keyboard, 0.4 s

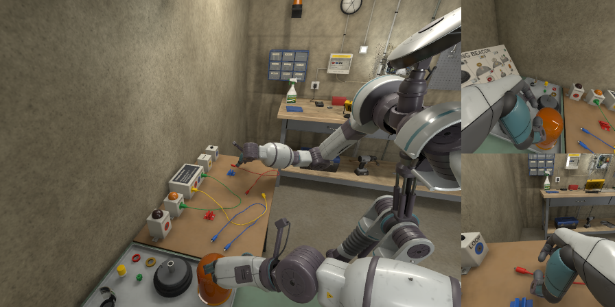R 57 763 1241, -43 85 29, 57 1 82, 11, tips 24 36 133, 26 80 135, 9 54 93. L -12 583 409, -15 77 62, 97 0 23, 11, tips 24 -36 133, 26 -81 135, 8 -54 93. Base. Camera 803, 0 49 87, 100 1 0

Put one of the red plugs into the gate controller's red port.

R> a3 f12 w3 e6
